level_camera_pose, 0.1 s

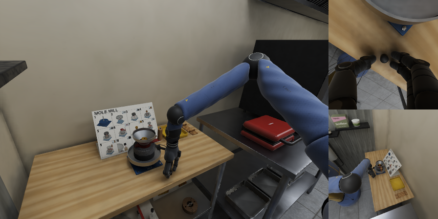R 66 644 646, 1 100 2, 39 -3 92, 37, tips 0 -30 176, 15 29 178, -15 29 178. Base. Camera 666, 2 39 92, 100 -5 0
R516661411501600502539497592037t500500500i500500500m500500500 B500500500

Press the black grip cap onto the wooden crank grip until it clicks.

R517661412501600503539497592029t500507501i500493500m500492500
